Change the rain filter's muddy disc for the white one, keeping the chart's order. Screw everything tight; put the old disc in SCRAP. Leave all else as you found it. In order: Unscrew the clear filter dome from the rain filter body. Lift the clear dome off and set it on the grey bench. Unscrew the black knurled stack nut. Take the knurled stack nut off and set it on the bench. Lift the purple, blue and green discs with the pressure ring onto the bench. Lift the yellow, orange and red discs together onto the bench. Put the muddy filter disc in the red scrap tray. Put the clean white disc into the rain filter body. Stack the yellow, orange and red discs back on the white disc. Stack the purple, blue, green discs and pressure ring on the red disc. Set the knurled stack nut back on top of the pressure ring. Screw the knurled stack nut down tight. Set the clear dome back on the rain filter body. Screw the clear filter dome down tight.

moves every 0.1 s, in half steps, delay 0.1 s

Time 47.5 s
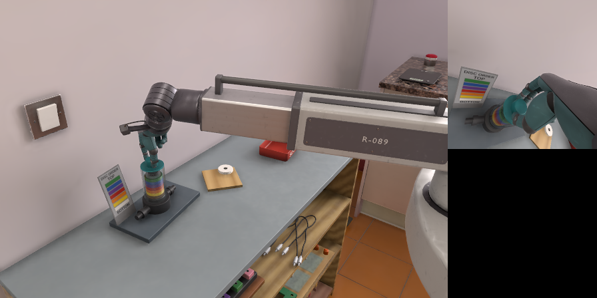C529 R450627462502600500448500586026t516527622i524568623m506568623r492529571l483530562e489578432

R500502500497388501500r500499496
R499502502497388501500r500499496l500501498
R499502502497388501500
R499504502497386501500
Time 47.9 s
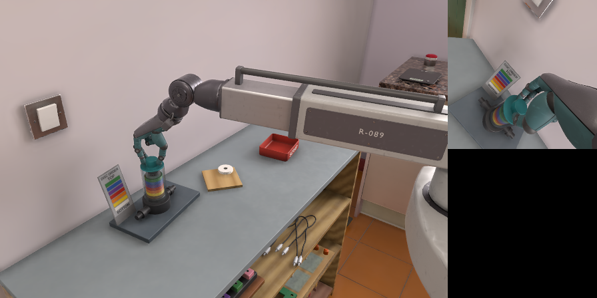C529 R450627462501600501402501521026t515527622i524568623m506568623r492528567l483530559e500578447

R499504502496386498500i499491498r500500497l500501499
R499504502496386498500
R498504499496390498500t500514496i499494499m500492498r500500498
R498504499496418498500t500505499i499498500m500498500r500500501l500500501
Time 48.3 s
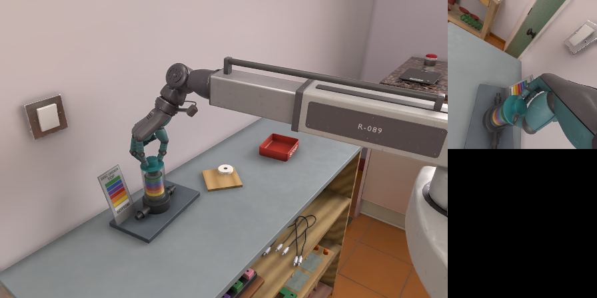C529 R450626462500600502417501444026t515527622i524567623m506568623r492528565l483531557e495578465

R498504499496452498500t500501500i500501500m500501500
R500504500497480496500t500501500
R499504502497494496500t500500499i500502500m500502500
Rm500502500
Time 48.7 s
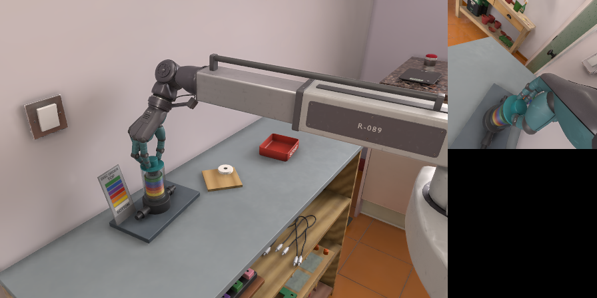C529 R450626462500600501438501421029t516525622i524569623m506569623r492528566l483531558e487578473

Rt500498500i500503500m500504500
Rt500494500i500506500m500506500r500500503l500500504
R500500500500500500500t499494500i500505500
Rt500496500r499502507l500501509
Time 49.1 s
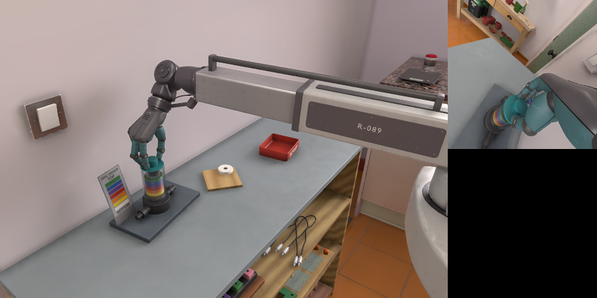C529 R450627462500600500439500421038t515521622i524573623m506574623r492528568l483531560e486578474

R500500500500506500500t500499500l500501505
R499500502500514500500t500501500l499501505
R501500503500532500500r500501503
R501498503500554500500r500501503l500501502
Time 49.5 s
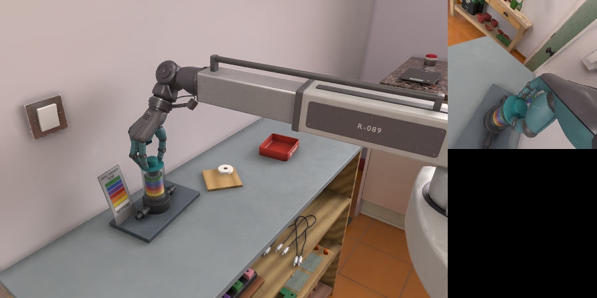C529 R450627462500600500433500425041t515519622i524575623m506576623r492530574l482532566e487578473

R500498500500580500500l500501502
R500500500502600501500r500501502l500500503
R500500500502610501500l500500503
R500498500502614501500
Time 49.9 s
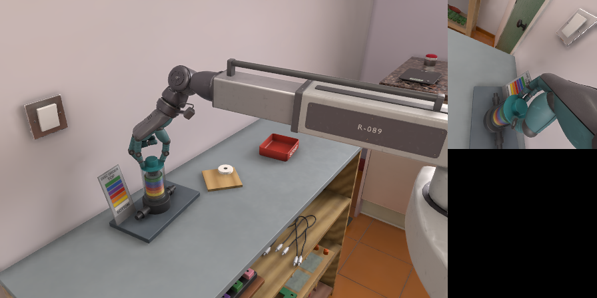C529 R450627462501600500403501477041t515520622i524575623m506576623r492531578l482532569e497578463

R498498499503614504500
R498498499504614502500
R498498499504612502500
R497498501504614502500
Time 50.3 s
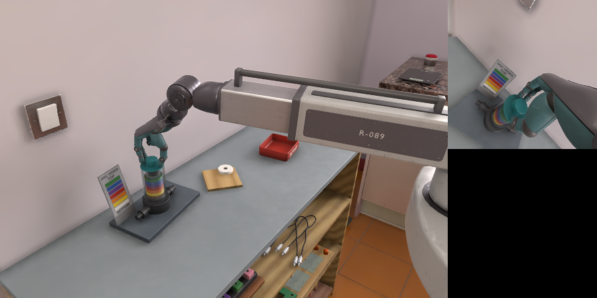C529 R450627462501600499417501555041t515520622i524575623m506576623r492531578l482532570e500578444

R497500501504614500500
R497500501503616499500
R497500501503616499500
R499500502503614499500t500501500m500499500
